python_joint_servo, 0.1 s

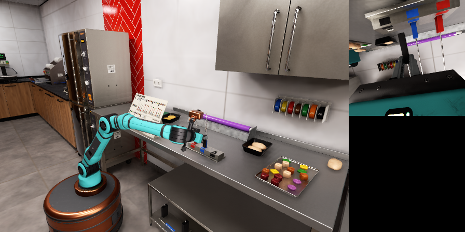R joints 69 33 55 70 80 -85, 594 -818 144, 93 16 -34, -17 99 0, 15. Base. Camera -122 -1580 602, 53 79 -31, 83 -55 1
arm.servo_j([1.205, 0.573, 0.967, 1.216, 1.392, -1.480])
arm.gripper.move(0.015)
base.move(0.000, 0.000, 0.000)

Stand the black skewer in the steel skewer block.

arm.servo_j([1.205, 0.571, 0.969, 1.216, 1.390, -1.481])
arm.gripper.move(0.000)
base.move(0.006, -0.028, 0.001)
